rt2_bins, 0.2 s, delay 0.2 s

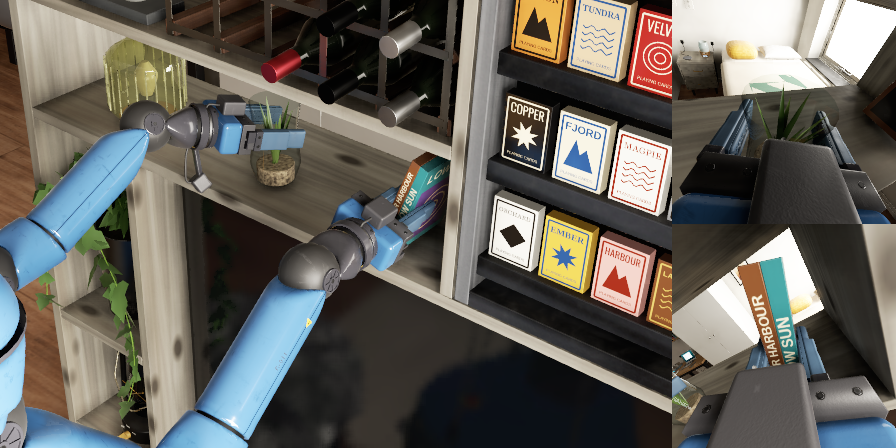R 815 -180 1353, 100 0 0, 0 -94 -34, 32. L 874 105 1349, 89 -41 -21, -42 -91 0, 75. Camera -282 -907 2144, 67 52 -53, 63 -78 2

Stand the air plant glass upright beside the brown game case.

0 133 119 126 103 127 128 185 128 128 128 128 128 128 65
